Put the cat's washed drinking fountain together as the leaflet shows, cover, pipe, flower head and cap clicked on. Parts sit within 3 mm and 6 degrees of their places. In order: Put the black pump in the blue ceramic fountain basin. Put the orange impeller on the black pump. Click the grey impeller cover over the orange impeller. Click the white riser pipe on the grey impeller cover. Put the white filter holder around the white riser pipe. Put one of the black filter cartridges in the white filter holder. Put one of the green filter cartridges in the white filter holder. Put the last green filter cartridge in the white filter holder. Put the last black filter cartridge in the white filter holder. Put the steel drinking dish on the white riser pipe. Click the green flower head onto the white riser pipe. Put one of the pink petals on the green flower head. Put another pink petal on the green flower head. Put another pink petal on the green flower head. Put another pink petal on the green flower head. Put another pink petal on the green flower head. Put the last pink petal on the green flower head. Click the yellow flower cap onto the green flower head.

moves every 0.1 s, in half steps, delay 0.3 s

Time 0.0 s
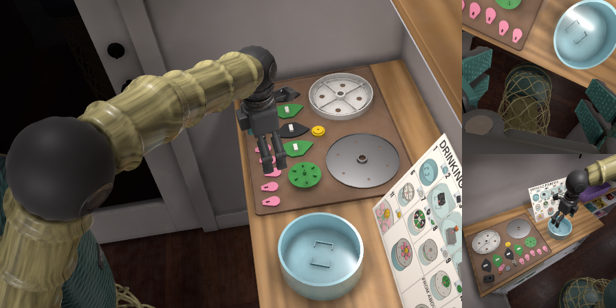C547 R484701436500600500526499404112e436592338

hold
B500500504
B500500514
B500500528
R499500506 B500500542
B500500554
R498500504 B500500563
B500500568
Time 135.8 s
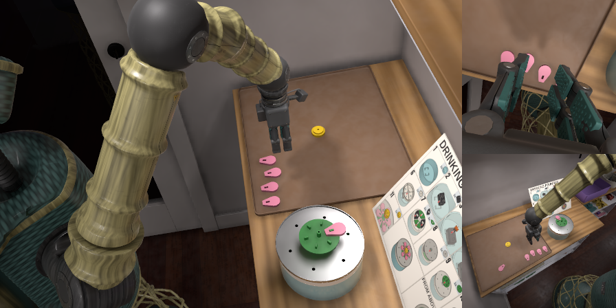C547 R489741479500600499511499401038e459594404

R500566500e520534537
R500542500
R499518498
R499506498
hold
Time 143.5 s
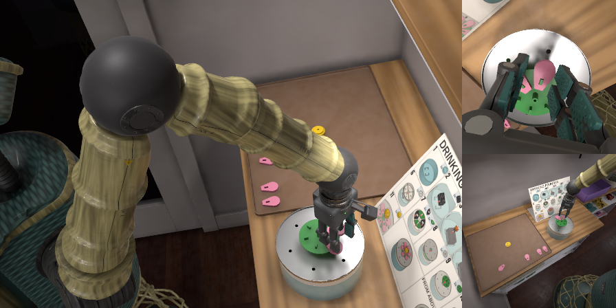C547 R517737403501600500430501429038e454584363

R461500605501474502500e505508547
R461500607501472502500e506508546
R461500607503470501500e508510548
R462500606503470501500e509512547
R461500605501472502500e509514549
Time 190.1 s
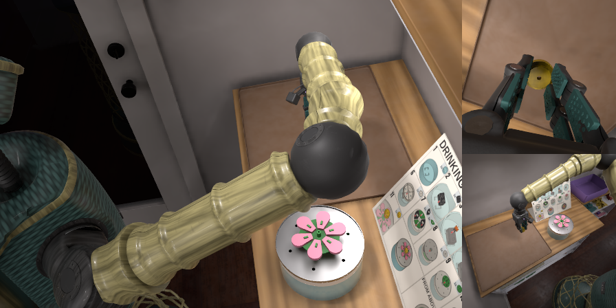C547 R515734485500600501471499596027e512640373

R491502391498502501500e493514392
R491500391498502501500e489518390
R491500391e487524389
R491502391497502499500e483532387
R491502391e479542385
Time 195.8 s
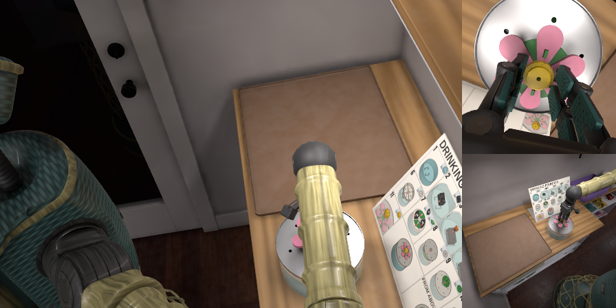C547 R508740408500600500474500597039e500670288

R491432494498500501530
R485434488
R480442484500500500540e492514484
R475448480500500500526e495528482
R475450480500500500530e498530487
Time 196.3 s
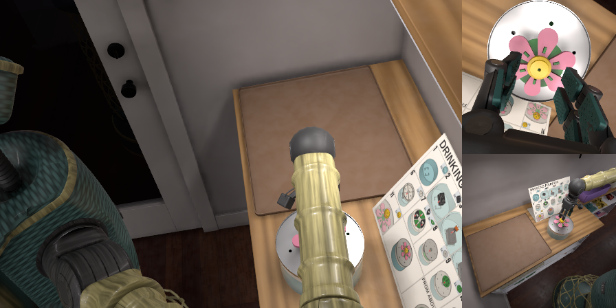C547 R507727407500600500474500597067e498667287

R479458483e496518491
R482468488e494506492
R488482493e497500499
Re500500500
hold
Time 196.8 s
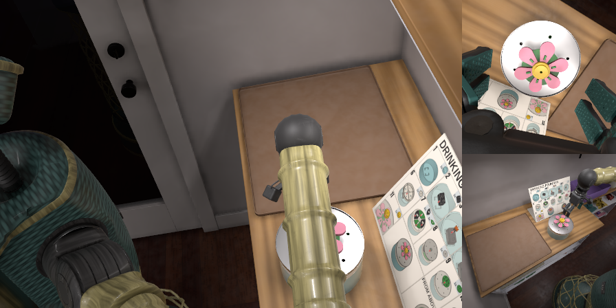C547 R502714402500600501474499597112e496673283

hold
hold
hold
hold
hold
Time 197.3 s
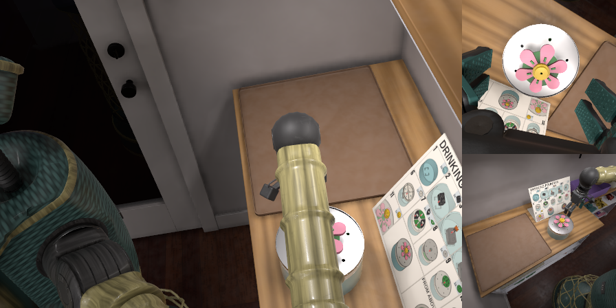C547 R501713401500600500474500597112e496673282

hold
hold
hold
hold
hold
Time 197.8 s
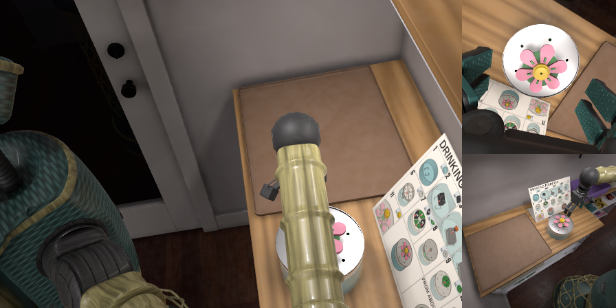C547 R501713401500600500474500597112e496673282

done
